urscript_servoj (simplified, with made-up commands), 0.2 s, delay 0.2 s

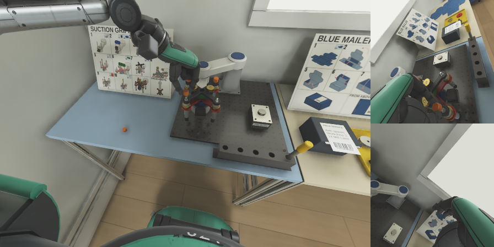R joints 117 44 -53 94 77 -115 42, 478 -213 498, 0 0 -100, 100 0 0, 96, tips 15 -12 123, 21 106 124, 4 106 125, -13 107 122, -28 104 102. L joints 122 56 -107 117 104 -50 -2, 459 83 212, 0 0 -100, -50 87 0, 4, tips 16 -33 124, 16 -59 125, 7 -45 63, -10 -43 56, -22 -42 51. Torso joints 227. Base. Head 11 45. Camera 141 15 477, 59 14 -80, 19 -98 -3
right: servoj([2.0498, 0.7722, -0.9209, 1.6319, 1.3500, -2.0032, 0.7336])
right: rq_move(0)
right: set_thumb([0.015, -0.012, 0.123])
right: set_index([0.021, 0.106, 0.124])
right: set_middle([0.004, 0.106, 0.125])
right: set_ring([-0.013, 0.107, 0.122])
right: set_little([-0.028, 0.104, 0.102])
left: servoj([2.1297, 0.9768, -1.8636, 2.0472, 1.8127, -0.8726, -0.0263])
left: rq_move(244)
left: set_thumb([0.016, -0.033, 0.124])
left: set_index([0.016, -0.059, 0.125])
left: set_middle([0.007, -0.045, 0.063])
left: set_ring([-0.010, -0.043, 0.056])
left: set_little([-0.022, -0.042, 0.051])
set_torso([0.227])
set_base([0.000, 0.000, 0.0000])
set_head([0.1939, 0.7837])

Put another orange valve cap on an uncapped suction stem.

left: servoj([2.1172, 0.9759, -1.8694, 2.0485, 1.7949, -0.8562, -0.0256])
left: rq_move(255)
left: set_thumb([0.017, -0.046, 0.120])
left: set_index([0.018, -0.046, 0.121])
